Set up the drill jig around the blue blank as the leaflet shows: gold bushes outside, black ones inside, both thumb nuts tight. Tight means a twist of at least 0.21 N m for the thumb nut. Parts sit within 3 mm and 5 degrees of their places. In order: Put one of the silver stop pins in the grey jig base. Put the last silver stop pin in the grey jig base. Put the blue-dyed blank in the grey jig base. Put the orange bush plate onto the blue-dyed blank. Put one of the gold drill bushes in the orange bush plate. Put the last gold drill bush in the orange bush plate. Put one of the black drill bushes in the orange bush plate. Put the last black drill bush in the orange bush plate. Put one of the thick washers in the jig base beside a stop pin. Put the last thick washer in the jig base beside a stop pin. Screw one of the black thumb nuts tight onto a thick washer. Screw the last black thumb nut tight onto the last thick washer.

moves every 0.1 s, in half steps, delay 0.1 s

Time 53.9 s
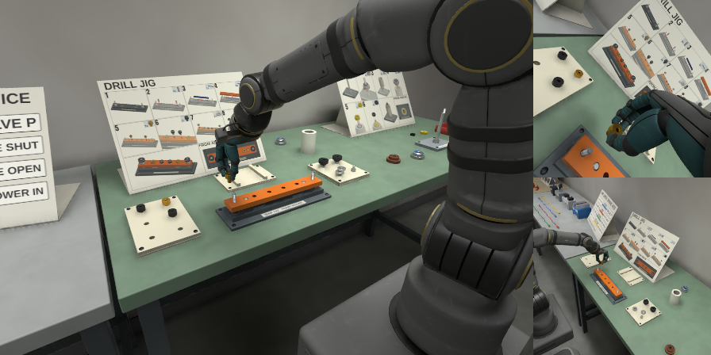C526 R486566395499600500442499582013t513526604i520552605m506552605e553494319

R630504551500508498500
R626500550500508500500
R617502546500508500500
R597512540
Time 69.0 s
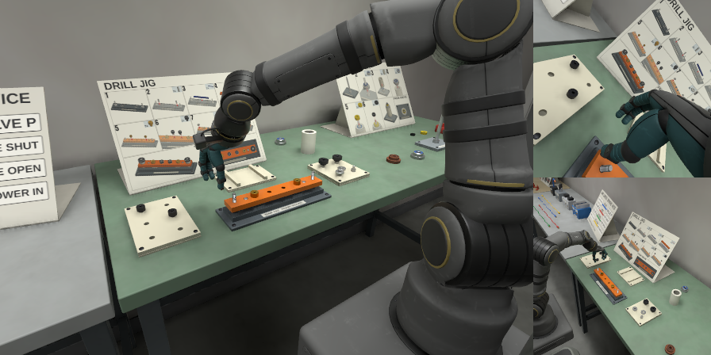C526 R467568387500600499440501580043t512511605i520567605m505567605e556499350

R398526481502490500500
R427542487500490500500
R457552491500492502500
R482548497
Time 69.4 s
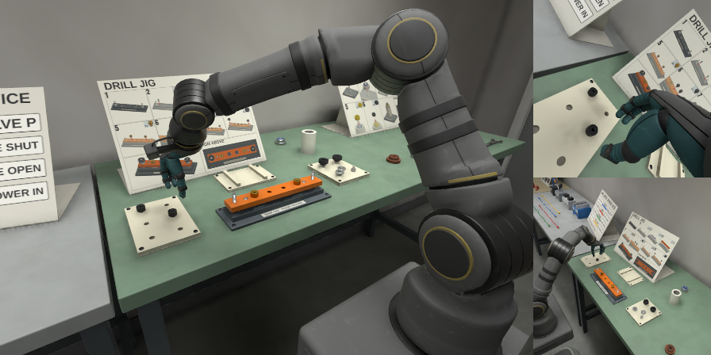C526 R450573383501600499436501577043t512511605i520567605m505567605e544506358

R496538498
R500520500e497508508
hold
R502502502
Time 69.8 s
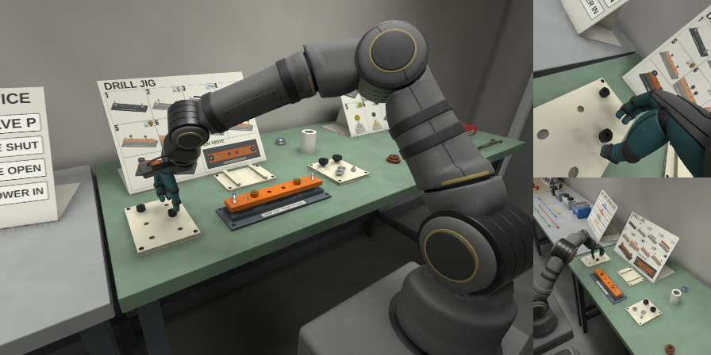C526 R449579383500600499435501576043t512511605i520567605m505567605e543508359

hold
hold
R502512500t500507500i500494500m500495500
R504524500500498500500t500512500i500489500m500489500
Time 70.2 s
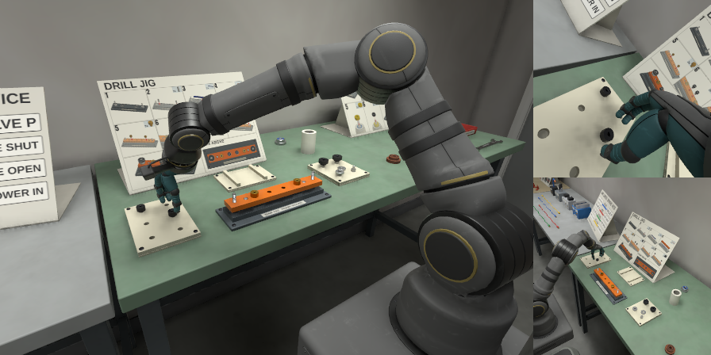C526 R449579383500600499435500576041t513513605i520566605m505566605e543508359

R504530500t500513500i500488500m500488500
R502524500t500503500i500496500m500497500
R502514500t501505499i500497499m500498499
Rt500501500i500497500m500498500
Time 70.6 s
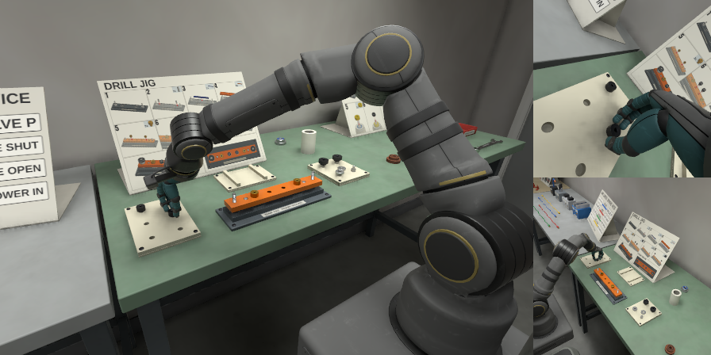C526 R449584383500600499434500575021t513523604i520556605m505557605e542509359

Rt500503500i500496500m500495500
Rt500501500i500499500m500498500
Rt500504499i500498499m500498499
Rt501509498i499496499m500497499
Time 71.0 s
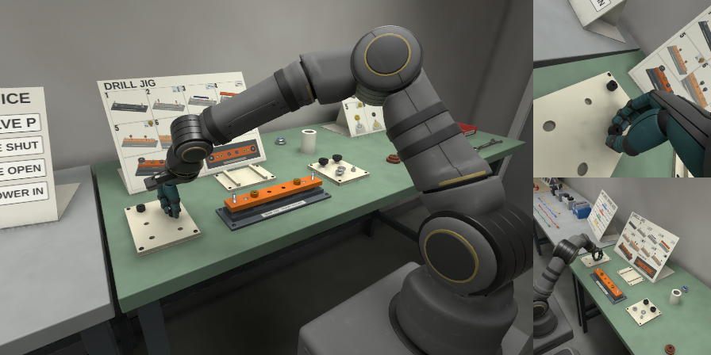C526 R449584383500600499434500575015t513526604i520553605m505553605e542509360

hold
Rt500506498
R500488500i499495499m500497499
R500478500t500506499
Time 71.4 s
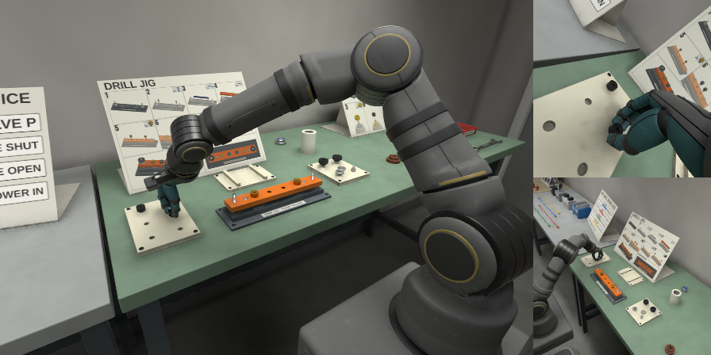C526 R449584383500600499434501575013t513527604i520553605m505553605e542509359

R502460502
R504448502500502500500
R510430503500504500500
R525422508500506500500
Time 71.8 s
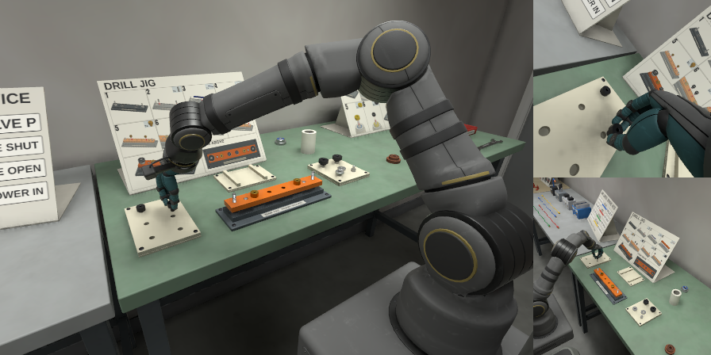C526 R450576383500600500435500576013t513527605i520552605m505552605e544506358

R557432518500508500500
R592452528500510500500e573454459
R621476534500510500500e584450440
R631490537500510500500e579452423
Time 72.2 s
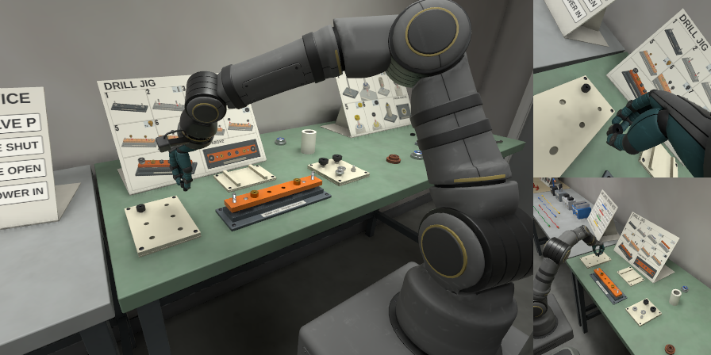C526 R462566387499600500439500579013t513527605i520552605m505552605e555499351

R623498534500510498500
R608500531500510498500
R598504527498508496500e491480372
R602506529500508498500e471492366
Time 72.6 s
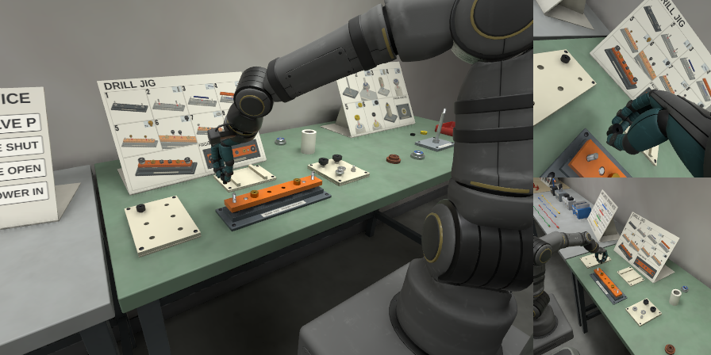C526 R482566392500600500443500582013t513527605i520552605m505552605e562493333

R606504533500510500500e474500385
R596502530
R582508525500506502500
R553520516
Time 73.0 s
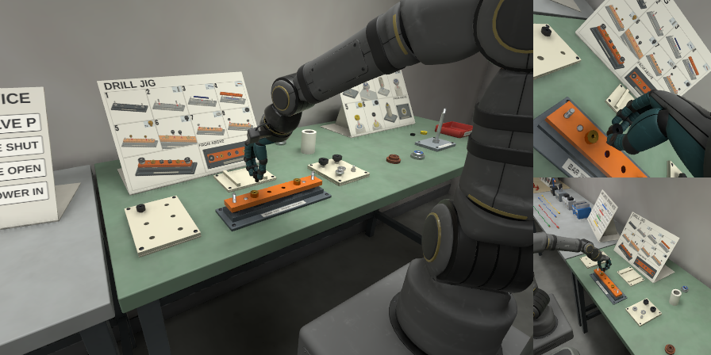C526 R498568397499600500447500585013t513527605i520552605m505552605e559493318

R531524510
R512518503
hold
hold
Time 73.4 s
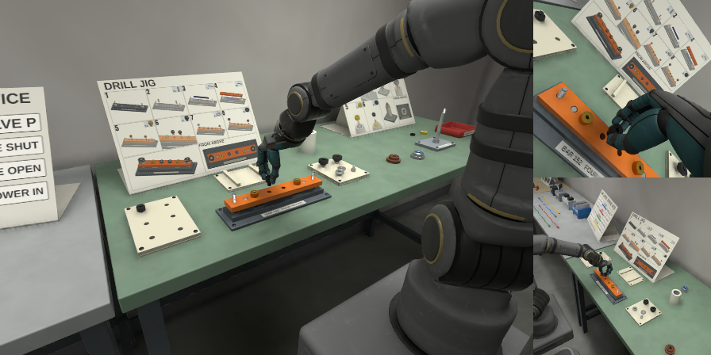C526 R502571398500600500447500585013t513527605i520552605m505552605e560493318

R500500502
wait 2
R500504500
R500510500
R500514500
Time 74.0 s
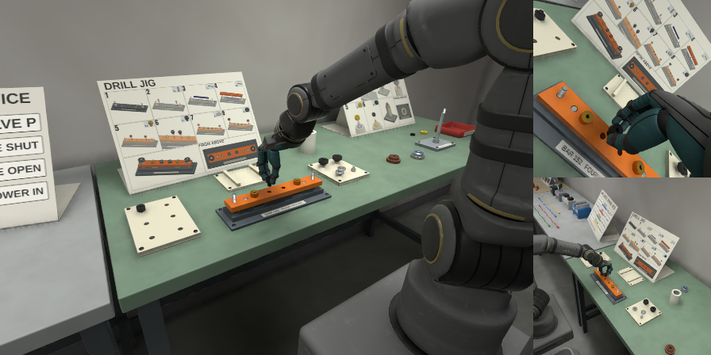C526 R502571398500600500447500585013t513527605i520552605m505552605e560493319

R500516500
R500514500
R500512500
R502508502
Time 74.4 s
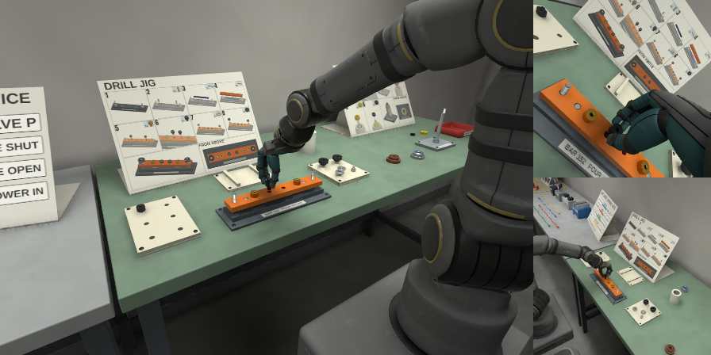C526 R502574397500600500447500585013t513527605i520552605m505552605e560493320

R500508502
R500508502
R500508502
hold
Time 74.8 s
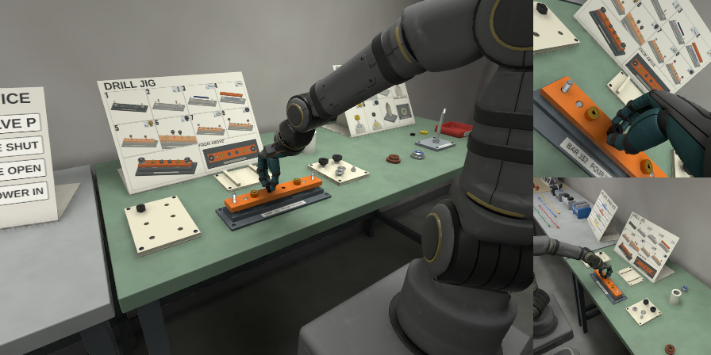C526 R502575398500600500447500585013t513527605i520552605m505552605e560492321

hold
hold
R500504502
R500506502
R500508500
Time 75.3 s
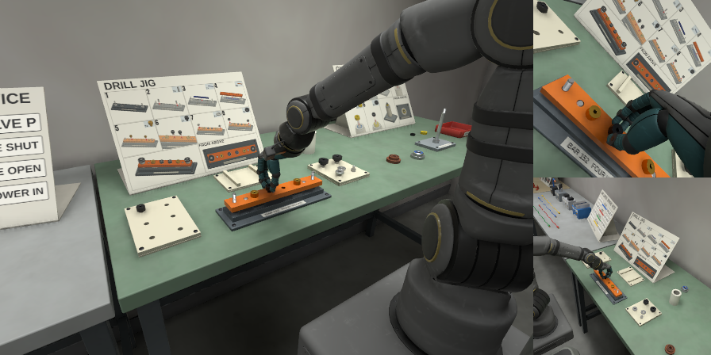C526 R502576398500600500447500585013t513527605i520552605m505552605e560492322

R500506500
hold
hold
hold
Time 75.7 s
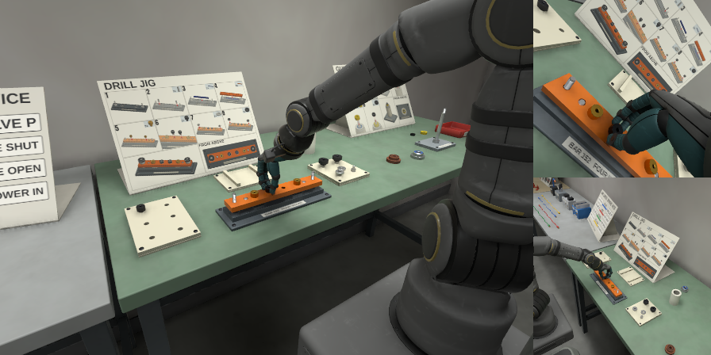C526 R502577398500600500447500585013t513527605i520552605m505552605e560492322

Rt500505498i500497499m500498499
R500498502t500502500i500499500m500499500
Rt500499500i500501500m500501500
R500494502t500499500i500501500m500502500
R500484502t500498500i500502500m500502500
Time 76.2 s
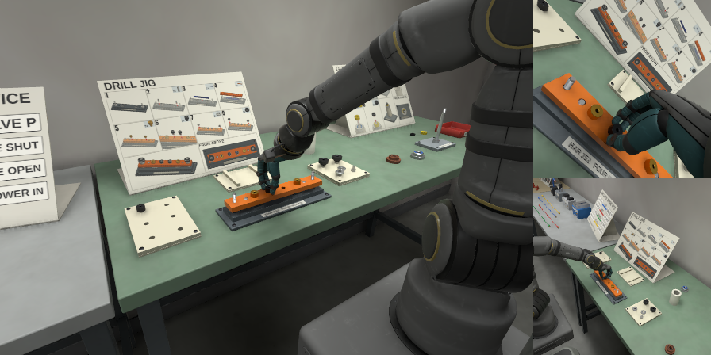C526 R502577398500600500447500585015t512526605i520553606m505553605e560492322

R498472500t500498500i500503500m500503500
R486458499t500494500i500506500m500506500
R468450496500498500500t500489500i500510500m500511500
R439462492500496498500t500488500i500511500m500511500
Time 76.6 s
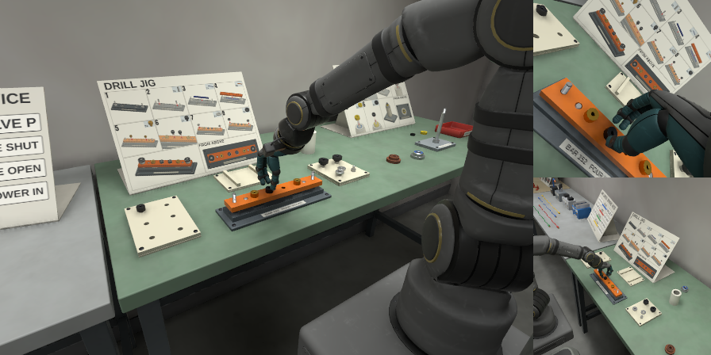C526 R501572397500600500447500585024t512522605i520558606m505558605e560493319

R417482490498494498500m500507500
R405494488498494498500
R405492490500494502500
R409490492502494504500
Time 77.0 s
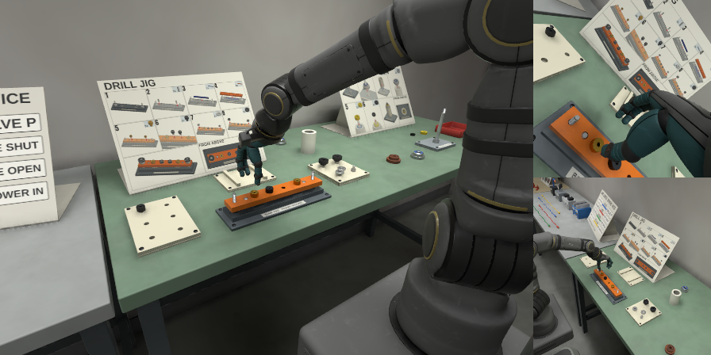C526 R488569395502600498444502583043t512512605i520567606m505567605e563493335

R403496490502494504500
R389502487500492502500
R373502484500492500500e432552595
R365502483500492500500e413560582
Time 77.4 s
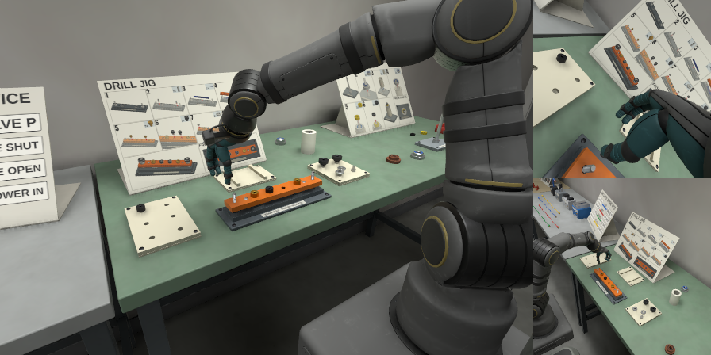C526 R470568393500600499441501581043t512511605i520567606m505567605e557499352

R365502483502492500500e402566563
R365502483502492500500
R371508483502492502500
R379516484500492502500
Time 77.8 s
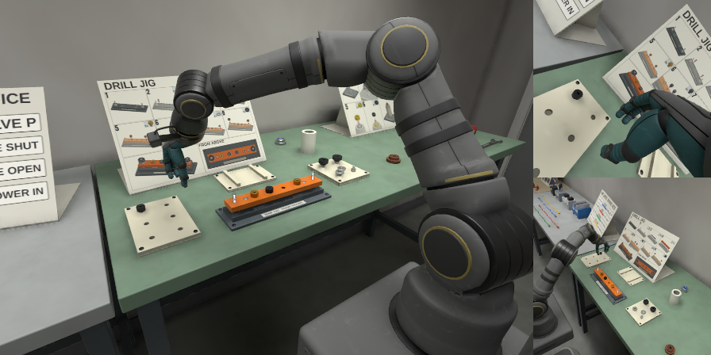C526 R447568390501600499438501578043t512511605i520567606m505567605e539511361

R405532486500492502500
R435548490500492502500
R468552496
R488544501
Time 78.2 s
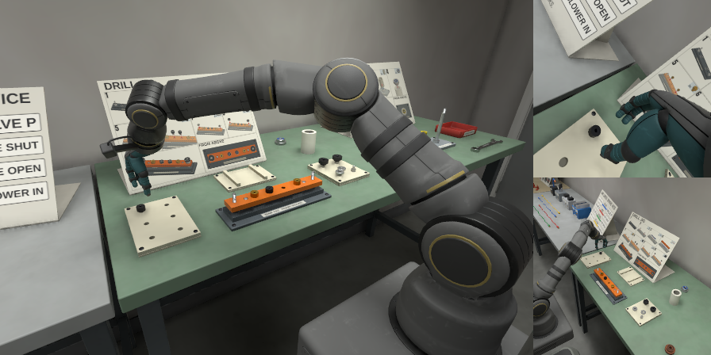C526 R430576388501600499434502575043t512511605i520567606m505567605e527521361

R498530500
hold
hold
hold
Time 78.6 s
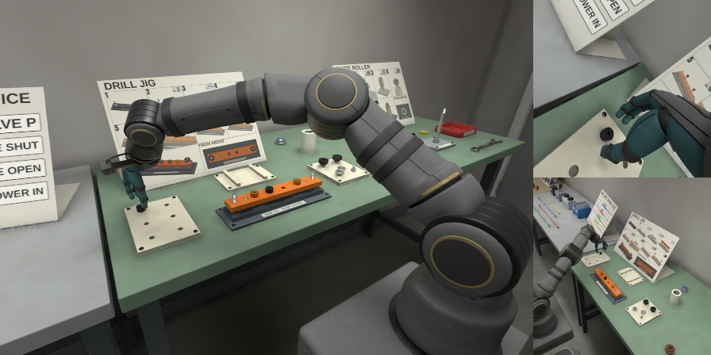C526 R430580387501600499434501575043t512511605i520567606m505567605e527522361

hold
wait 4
R504508500t501507500i500494500m500495500
R504520498t501512500i500489500m500489500
R504524498502500500500t500513500i500487500m500488500
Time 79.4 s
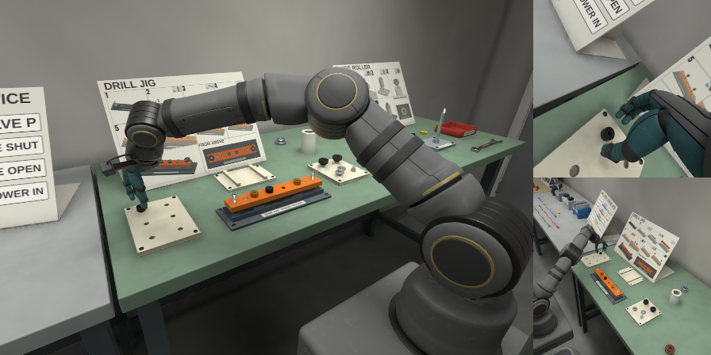C526 R430581387500600499434501575033t513517605i520562606m505562605e527522361

R502522500t500506500i500496500m500494500
R502514500t500505499i500497499m500498499
Rt500501500i500496500m500498500
Ri500498500m500499500
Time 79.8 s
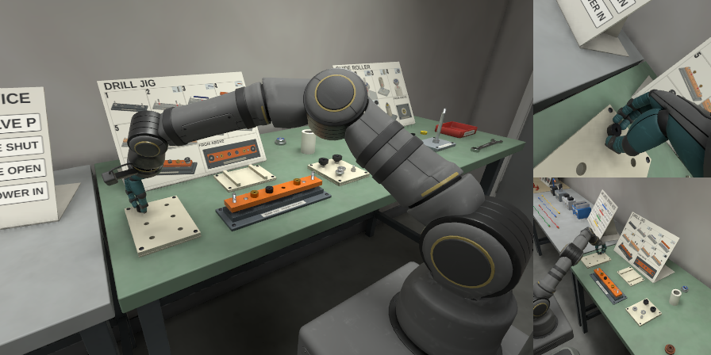C526 R430584387501600500434500575018t513525604i520555605m505555605e527522361

Rt500504499i500497500m500498500
Rt500502500m500497500
Rt500504499i500497499m500499500
Rt500505499i499496499m500499500
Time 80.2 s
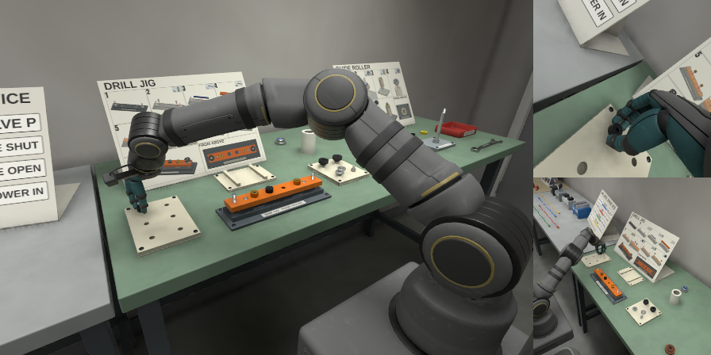C526 R430584387501600500434500575015t513526604i520553605m505553605e527522361

Rt500503499i499497499
Rt501503499
R500496502t501504499i500497499m500499499
R500488502i500496499m500498499
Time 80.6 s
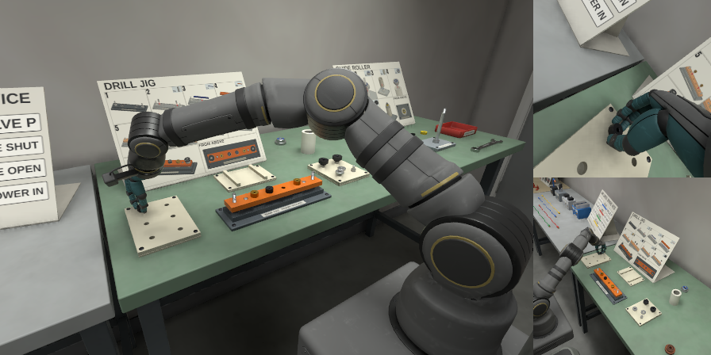C526 R430584387501600500434500575014t513526604i520552605m505553605e527522361

R500478500t501505499
R502464500
R502452502e508494501
R508438503
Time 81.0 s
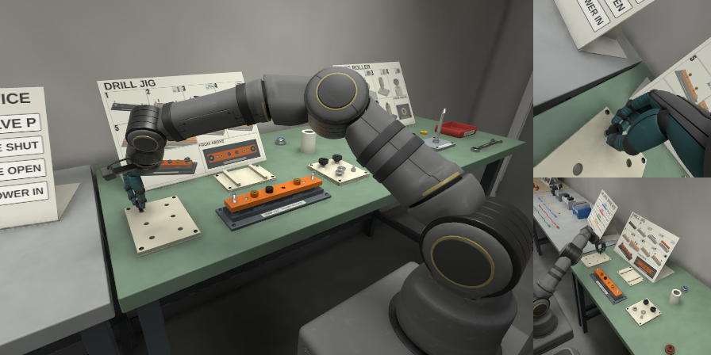C526 R430578387500600500434500575013t513527604i521552605m505553605e527521361

R518428505500502500500
R547432509500504500500
R577446517500506500500
R606468521498508500500
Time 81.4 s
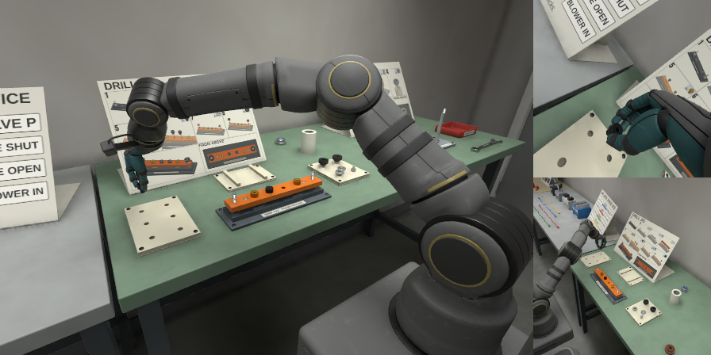C526 R436568388500600500435500576013t513527604i521552605m505553605e534515361

R622484526498508500500t501506499i499496499
R630494525500508500500t501507498i499495499e605434477
R632498527500508500500
R632500525500508498500t501507498m500497500
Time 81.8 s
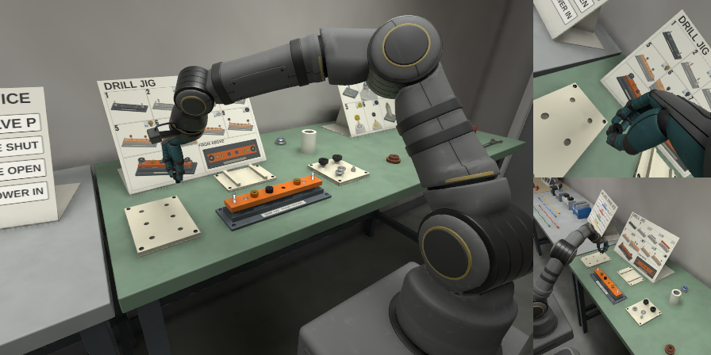C526 R457566393499600501438499579013t513527604i520552606m505553605e551503357

R632500525498508498500i499494498m500497499
R632500525498510498500
R630500525
R614502522498508498500e510470381
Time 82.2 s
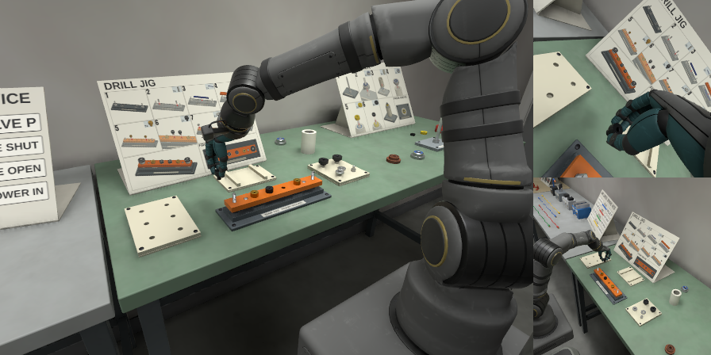C526 R480566397499600500442500582012t513527604i521551605m505552605e564495343

R596506520e471482374
R579504519500506498500
R577498519502506500500
R588494520502506500500
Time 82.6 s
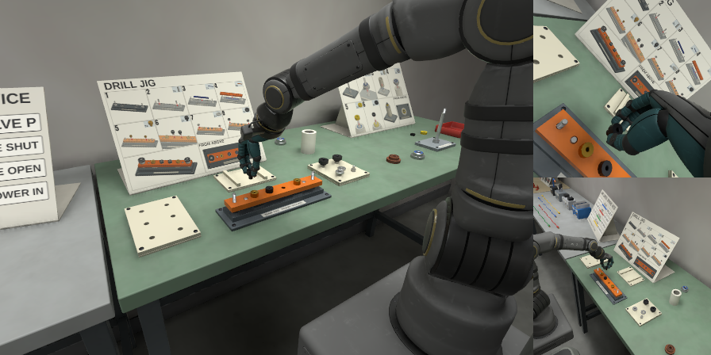C526 R495567400500600500445500584012t513527604i521551605m505552605e559493324

R592500520500506500500
R583508516
R563518512
R539524507
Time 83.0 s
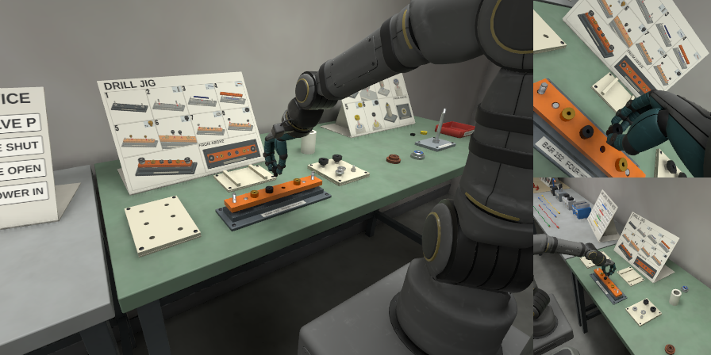C526 R509568403500600500447500585012t513527604i521551605m505552605e560493318

R518522505
R506514504
R502506502
hold
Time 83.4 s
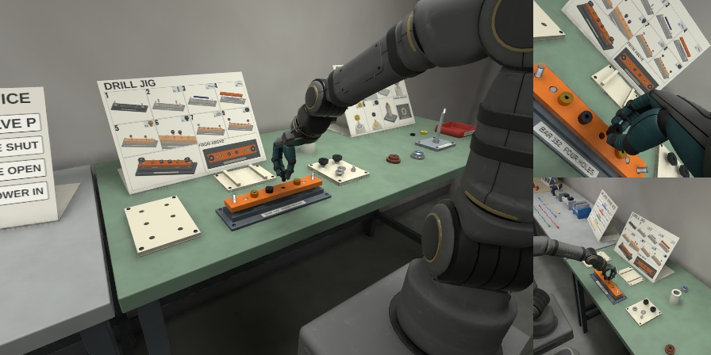C526 R511571403500600500447500585012t513527604i521551605m505552605e560493319

hold
hold
hold
R500500502
hold
R500502502
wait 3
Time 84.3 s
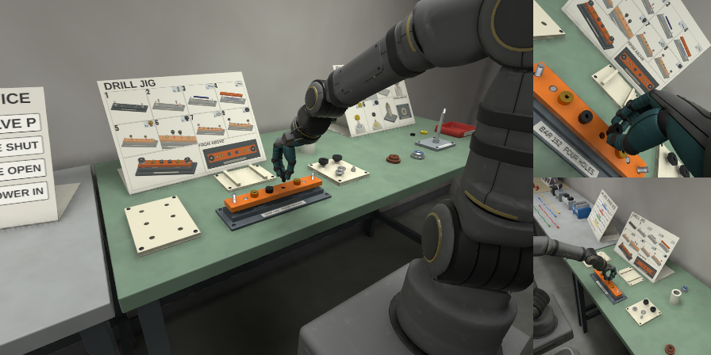C526 R511571403500600500447500585012t513527604i521551605m505552605e560493319

R500504500
R500510500
R500514500
R500516502
R500514502
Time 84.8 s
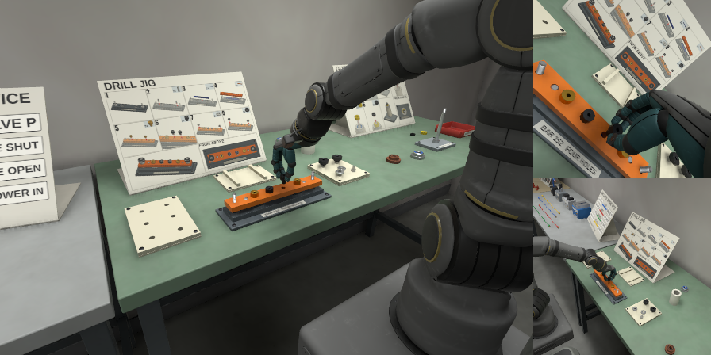C526 R511573403500600500447500585012t513527604i521551605m505552605e561492320

R500512502
R500508500
R500508500
R500508502
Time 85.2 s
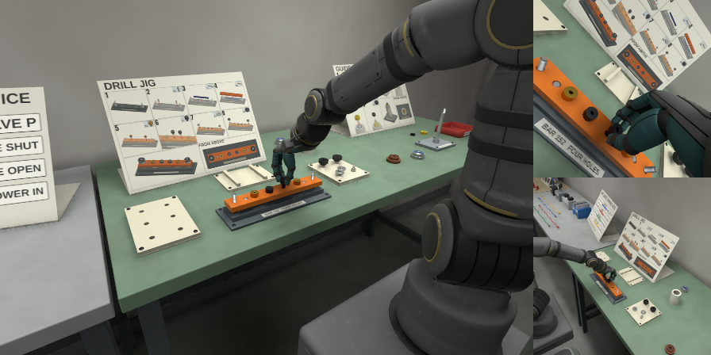C526 R511575403500600500447500585012t513527604i521551605m505552605e561492321

R500508502
hold
hold
hold
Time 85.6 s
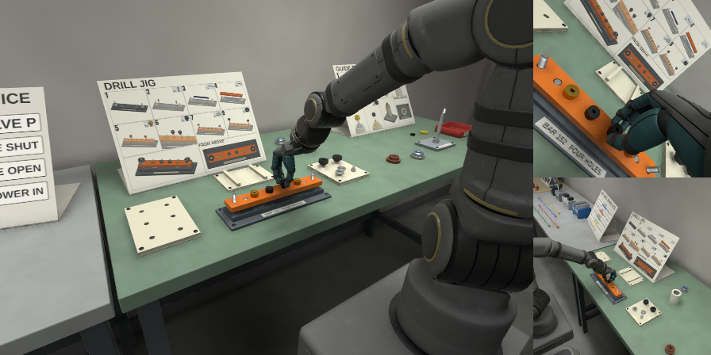C526 R511576403500600500447500585012t513527604i521551605m505552605e561492322

R500504500
R500506502
R500508502
R500506502
hold
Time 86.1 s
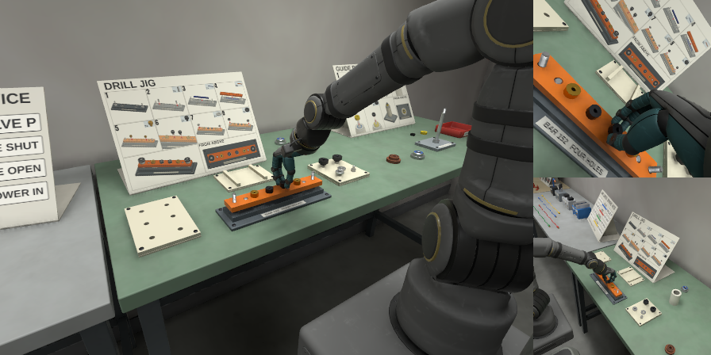C526 R511577403500600500447500585012t513527604i521551605m505552605e561492323

Rt501508498m500499500
hold
hold
Rt501504499i499497499
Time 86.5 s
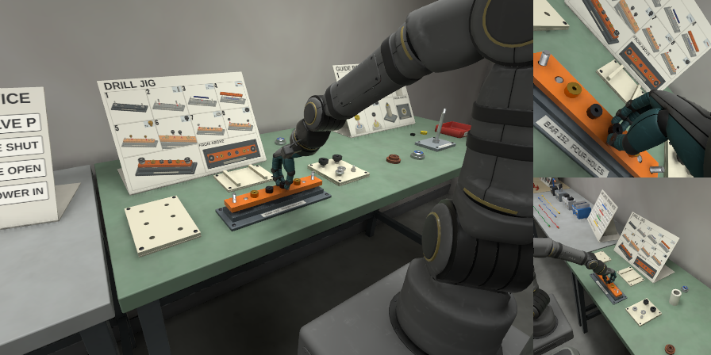C526 R511577403500600500447500585012t513527604i521551605m505553605e561492323

R500498502t500499500i500499500m500499500
Ri500501500m500501500
R500494502t500499500i500502500m500502500
R502484500t500498500i500503500m500503500
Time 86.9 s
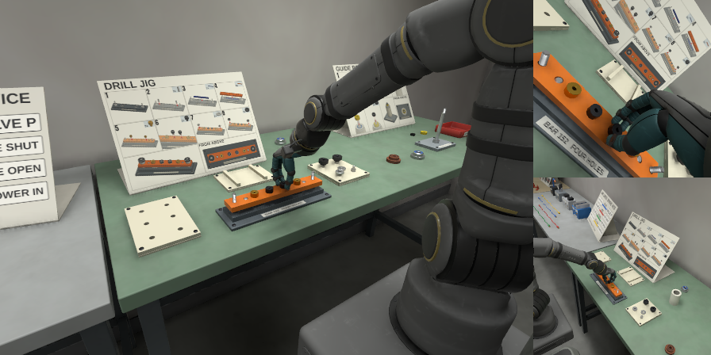C526 R511577403500600500447500585015t513525604i521553606m505553605e561492323

R504470502t500497500i500503500m500503500
R515456511500496500500t500492500i500509500m500508500
R532450526500490500500t500487500i500513500m500513500
R557462548500484500500t500487500i499513500m500512500
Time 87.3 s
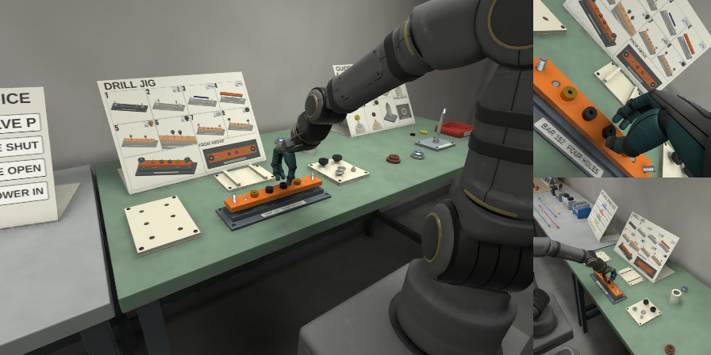C526 R512572404500600500446500584027t513520604i521559606m505559605e561492320

R581480567500480500500
R600494581498478500500
R608500587500476500500i500501500
R612502591500476500500
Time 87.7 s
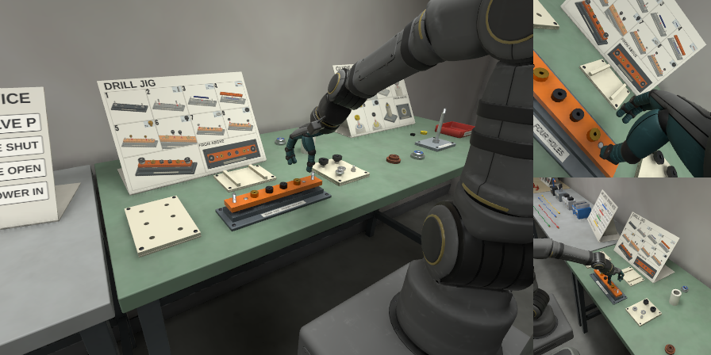C526 R528568417500600499436500576048t512509604i520570606m505569605e565492329

R612502591500476500500
R606508587500476500500
R597516578500478500500
R574534559502480500500e541526571
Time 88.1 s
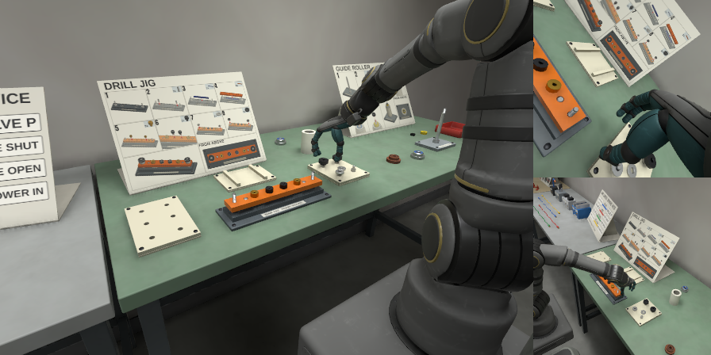C526 R544569430500600499426500568048t512509604i520570606m505569605e570495344

R551548539502484500500
R525550520
R511540509
R502524502
